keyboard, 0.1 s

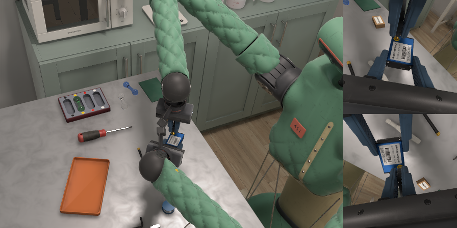R 69 1029 955, 3 99 12, -97 0 23, 9. L 66 1061 910, 28 50 82, 95 1 -33, 45. Camera 1164, 4 71 70, 100 -6 0

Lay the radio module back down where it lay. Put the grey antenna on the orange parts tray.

R> r10 s1 x9 L> x10
